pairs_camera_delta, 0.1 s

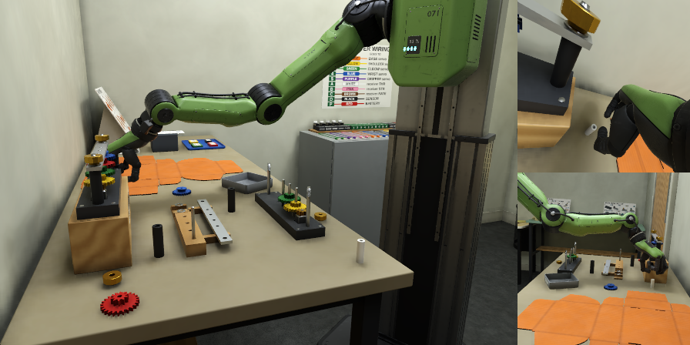R -348 28 942, -6 97 25, -99 -9 12, 11, tips 17 29 106, 17 66 108, 6 44 74, -10 40 66. Base. Camera 312, 0 -97 -24

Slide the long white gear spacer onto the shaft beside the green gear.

position x=-1 y=+5 z=+0 rotation rx=+0.2 ry=-0.7 rz=-0.2 thumb thumb_x=+0 thumb_y=+0 thumb_z=+0 index index_x=+0 index_y=+0 index_z=+0 middle middle_x=+0 middle_y=+0 middle_z=+0 ring ring_x=+0 ring_y=+0 ring_z=+0 | base forward=+0 left=+0 turn_left=+0.0
